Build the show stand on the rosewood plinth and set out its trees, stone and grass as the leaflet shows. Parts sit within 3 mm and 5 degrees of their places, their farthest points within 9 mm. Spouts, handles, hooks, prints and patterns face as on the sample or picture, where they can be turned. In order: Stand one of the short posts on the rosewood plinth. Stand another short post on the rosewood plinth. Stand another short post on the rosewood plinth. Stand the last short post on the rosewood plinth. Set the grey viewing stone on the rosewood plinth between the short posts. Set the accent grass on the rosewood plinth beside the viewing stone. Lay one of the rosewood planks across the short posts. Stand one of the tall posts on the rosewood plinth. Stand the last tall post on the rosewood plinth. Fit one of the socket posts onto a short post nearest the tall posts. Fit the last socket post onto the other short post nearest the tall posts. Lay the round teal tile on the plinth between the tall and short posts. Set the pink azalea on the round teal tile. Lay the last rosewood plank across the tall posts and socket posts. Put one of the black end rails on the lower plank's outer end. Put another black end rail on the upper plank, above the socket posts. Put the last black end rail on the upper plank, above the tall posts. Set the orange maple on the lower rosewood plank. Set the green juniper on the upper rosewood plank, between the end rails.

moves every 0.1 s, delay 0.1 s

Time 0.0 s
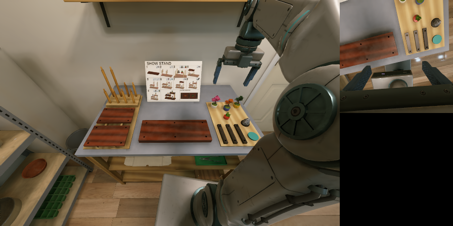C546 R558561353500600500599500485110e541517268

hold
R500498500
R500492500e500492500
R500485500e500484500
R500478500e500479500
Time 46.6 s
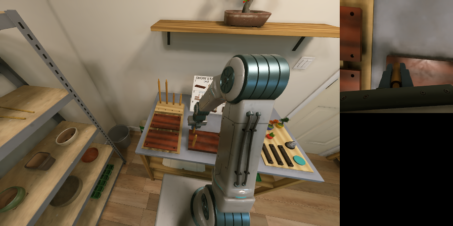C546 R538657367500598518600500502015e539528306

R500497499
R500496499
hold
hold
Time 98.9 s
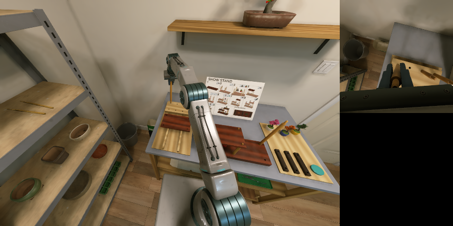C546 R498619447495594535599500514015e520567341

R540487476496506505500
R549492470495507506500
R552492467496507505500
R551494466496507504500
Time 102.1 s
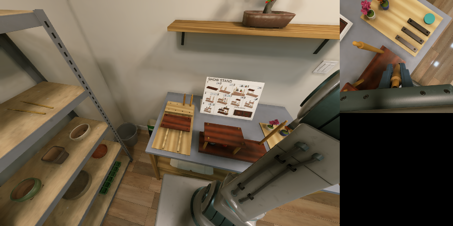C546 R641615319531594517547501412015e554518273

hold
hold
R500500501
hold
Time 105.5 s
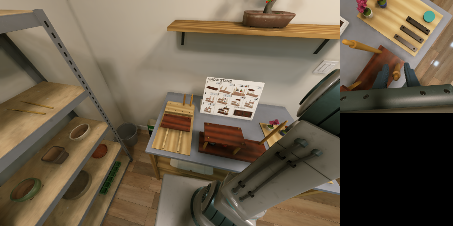C546 R641616318531594517547501412032e556519275

R488463519496493501500
R478478534495488502500
R469490546493483502500
R463498551492481503500
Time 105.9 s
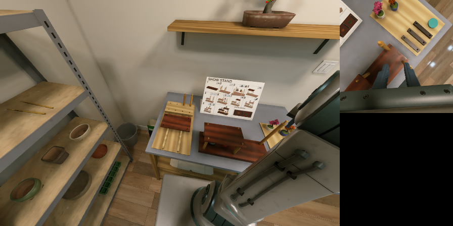C546 R635602328527595516558497418032e551518271

R462502552493481503508
R462505550494481503500
R461507550494481503500
R461509549494482503500
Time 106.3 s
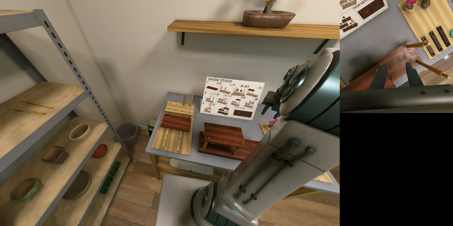C546 R619603350520597512578492438040e551519279

R461512549494482503500
R460515547494482503500
R460517546495483503500
R460519545495483503500e498515536
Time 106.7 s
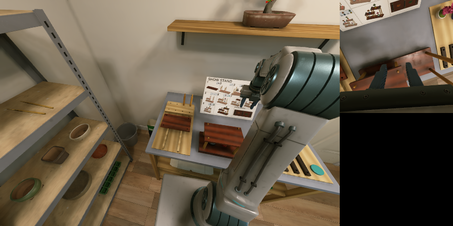C546 R602608370513599507592490462040e552523292

R460520545496483503500
R459521545497483503500
R460520544497483503500
R459519544498483503500
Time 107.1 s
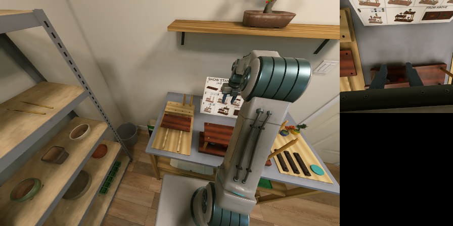C546 R585617389508600503599493486040e552530307

R459520545499483503500
R458519545500482503500
R458518544500482503500
R458518545501482503500
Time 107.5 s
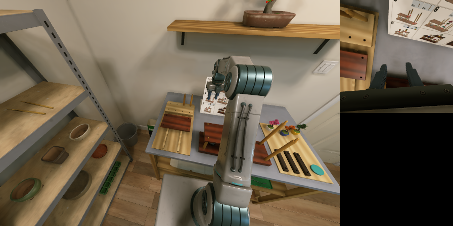C546 R567625408503600502599497512040e550540322

R458517544502482503500
R459516543503482503500
R462514539504484502500
R470511530503488502500
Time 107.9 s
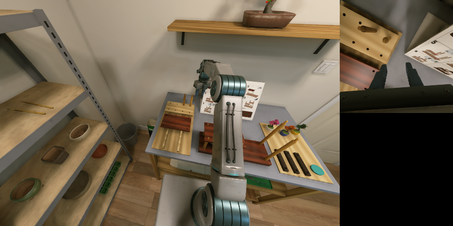C546 R550632426498600505593500537040e547555335

R480507521502492502500
R490503511502495501500
hold
hold
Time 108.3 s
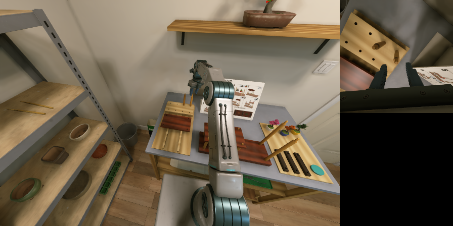C546 R542634433496600507588500547040e544565342

R501500499
hold
R500502500
R499509502
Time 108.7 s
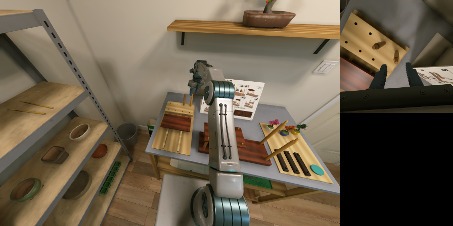C546 R542634433496600508588500547040e544564342

R498518504500500500488
R497527505
R498532505
R498533503499501500500
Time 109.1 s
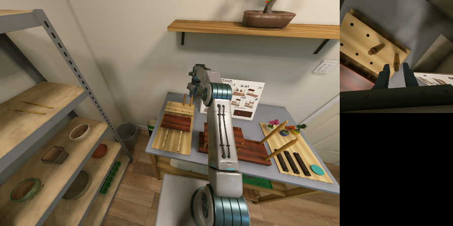C546 R541643435496600508588500547028e544568344

R499530501
R499525500500500500500
R500519500
R501511500
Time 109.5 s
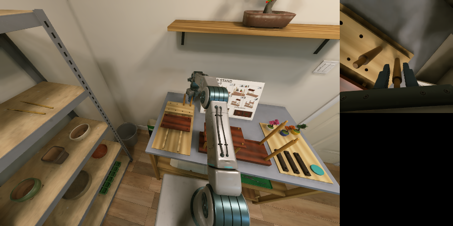C546 R541655436496600507588500547028e544574347

hold
hold
R500499500500500500472
hold
hold
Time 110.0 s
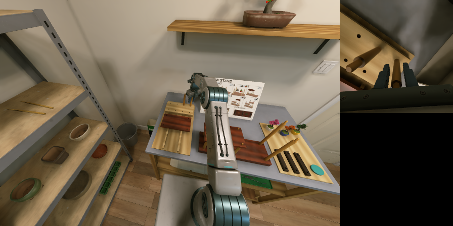C546 R541657436496600507588500547028e544575347

hold
hold
hold
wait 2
R500490500
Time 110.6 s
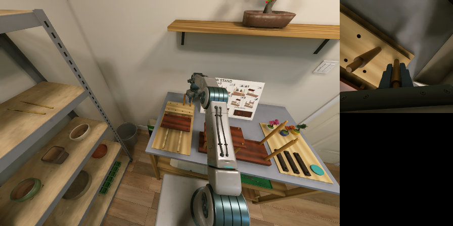C546 R541657436496600507588500547015e544575347

R500478499
R503469495500502500500
R508468489499504501500
R519472476498509503500
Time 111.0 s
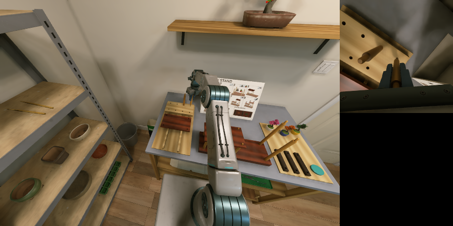C546 R541649435496600507589500546015e544571345

R529476463497514504500
R535477454496516504500
R535478452496516503500
R535480452497517502500
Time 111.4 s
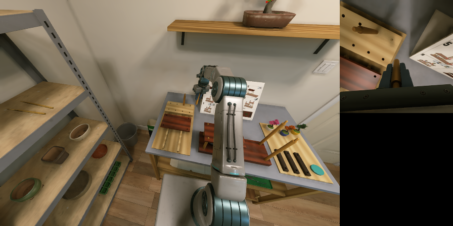C546 R552638421492600505595506530015e550555335

R534481451498517502500
R535482450498517502500
R535483451498517501500
R534483451499517500500
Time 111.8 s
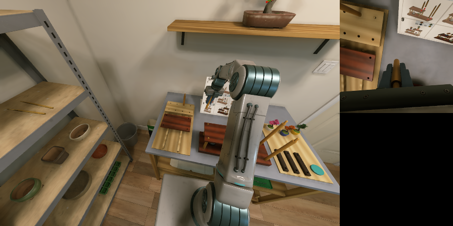C546 R567630401490599504599510505015e555539319

R535483450499517499500
R535483450499518498500
R535484450500518497500
R534484450500518496500
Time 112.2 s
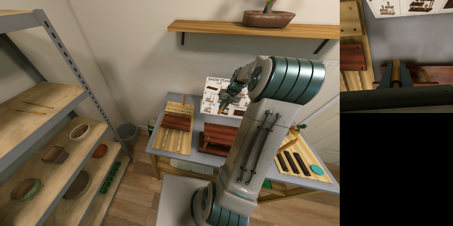C546 R581623380492600506597509479015e555528303

R534484450500518496500
R531486455500517496500
R526491462500514496500
R516502475500509497500
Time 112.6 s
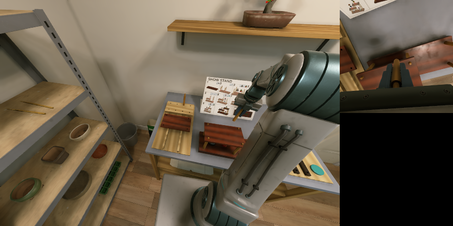C546 R595617359499600508589504455015e553522288

R509511487500505498500
R504511496
hold
hold
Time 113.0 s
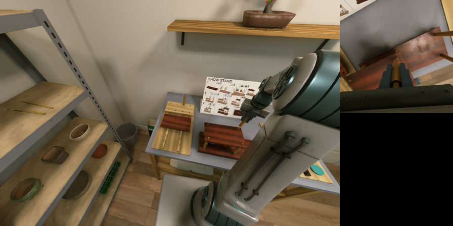C546 R600619352503600508585502447015e553521285

hold
R499507500
R500514500
R500515500
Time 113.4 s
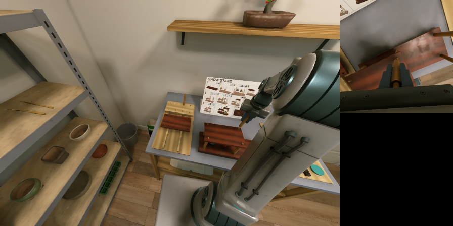C546 R600620352503600508585502447015e553521285

R500512500
R500511500
R500513500
R500515500
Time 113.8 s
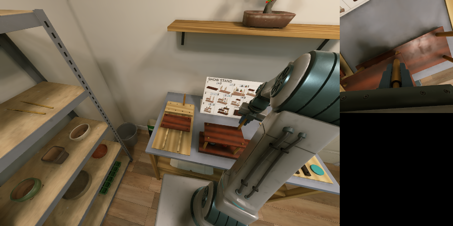C546 R600626352503600508585501447015e554522288

R500516500
R499515500
hold
hold
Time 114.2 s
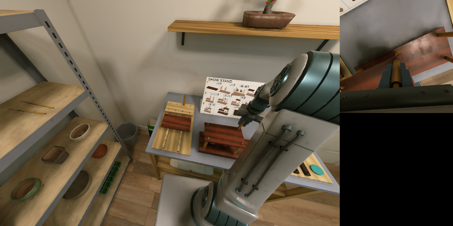C546 R601628352504600509585501447016e555522289

hold
R499504500
R499498500500500501517
R499496500
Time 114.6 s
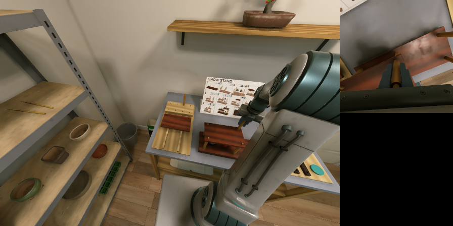C546 R600628352504600508585501447015e554522288

hold
hold
R500500500
hold
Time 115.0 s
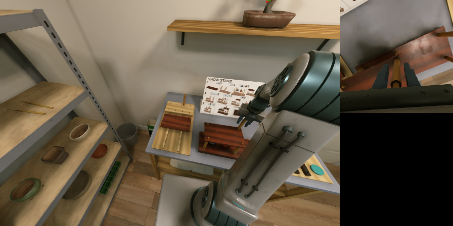C546 R600627352503600509585502447032e554522288

hold
hold
R500489500
R500476500
R500461499
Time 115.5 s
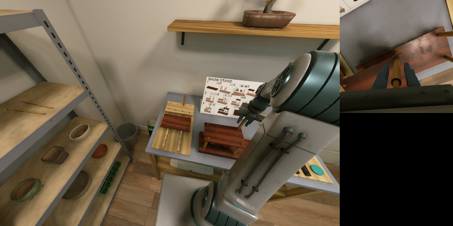C546 R600624352503600509585502447032e554521287

R500452501
R495454509499498499500
R488464520499495499500
R479481535499492499500
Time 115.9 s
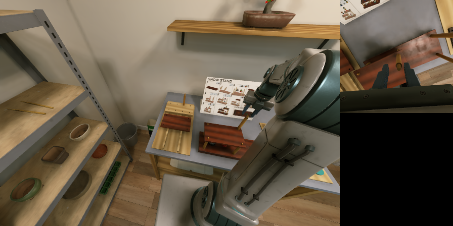C546 R599606355504600508586501449032e550519281

R470494546499488499508
R465505551498487500500
R462509551499488500500
R461514548500488500500
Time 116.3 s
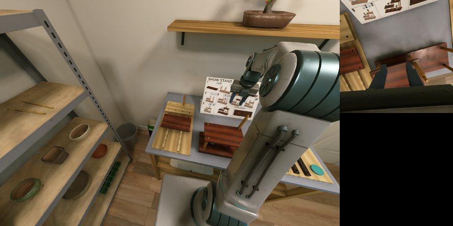C546 R586604373503600507593499463040e550522290

R460517546500488501500
R460521544500489502500
R460524543500490502500
R460524541501491501500
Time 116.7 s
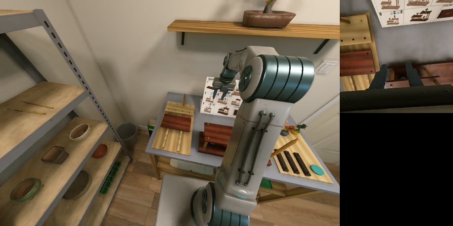C546 R569611392501600506598500479040e549528305

R459524541501490501500
R459525542502490501500
R458525542503490501500
R458523542504490500500
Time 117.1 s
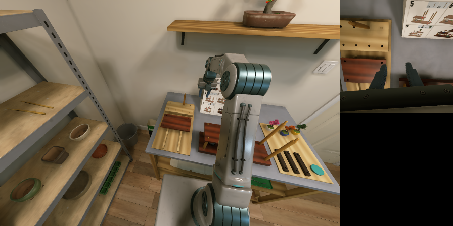C546 R552622410499600508600502493040e546538320

R458522542504490500500
R459522541505491499500
R463520538505491499500
R471514530505493499500
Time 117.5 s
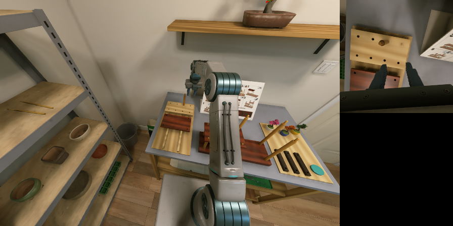C546 R534631427498599513600501507040e540551333

R481509520504495499500
R492504510
hold
R501500500
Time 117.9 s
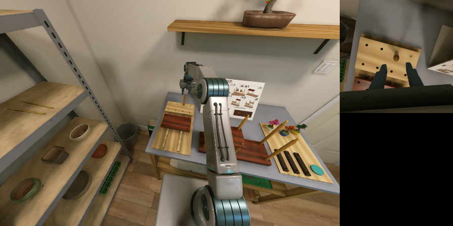C546 R527635435498599517599499514040e536560339

hold
hold
hold
R500508504
R498517508500500501488
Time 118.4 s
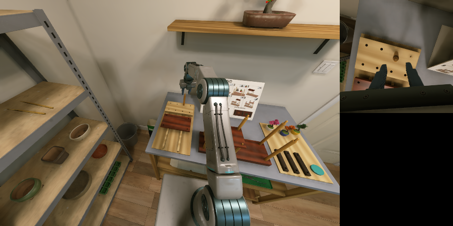C546 R527635435498599517599499514040e536560339

R497528511
R498531511
R499532508
R499530504
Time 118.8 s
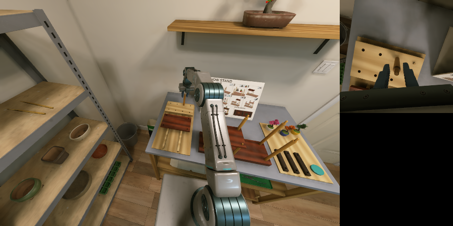C546 R527646439497599517599500514028e536567344

R500525501
R500520500
R500511500
hold
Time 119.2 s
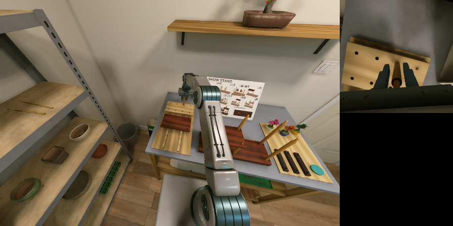C546 R526656440497599517599500514028e536572346

R500500500
R500500500500500500472
hold
hold
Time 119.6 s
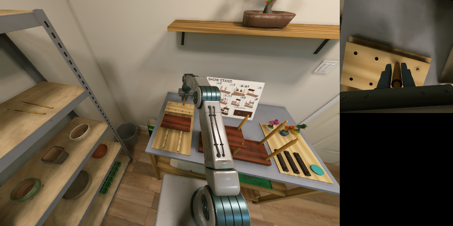C546 R526657440498599517599500514015e535573346

hold
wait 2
R500489500
R501478499
R504469494500501501500
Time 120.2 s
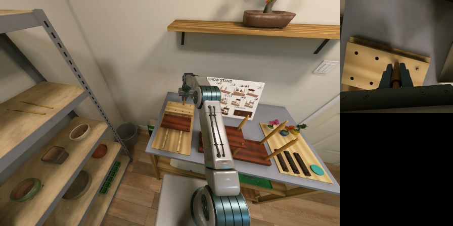C546 R526654440498599517599500514015e535572346

R508469487499502502500
R518472473497505503500
R528477460496508504500
R533480451497510505500
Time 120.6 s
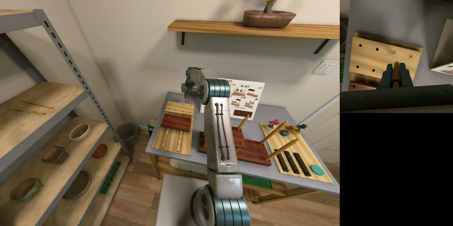C546 R532642432495599515600503509015e539562340

R533481449497510505500
R532482448497510504500
R533483449497510503500
R533484448498510503500
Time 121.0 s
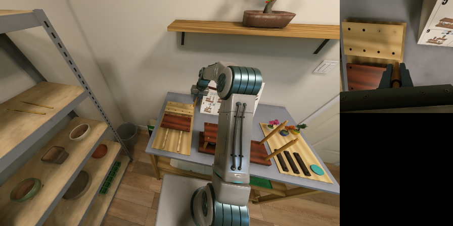C546 R545634410491599513599510494015e547543325

R533484448498510502500
R532485447499511501500
R532486448499511501500
R532487447499511501500
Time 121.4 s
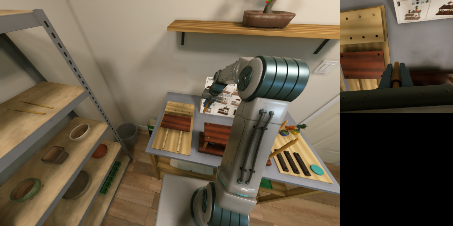C546 R559628388490599513597513478015e550530307

R533487447500511500500
R533487447500512498500
R533488447500512497500
R533488447499513497500
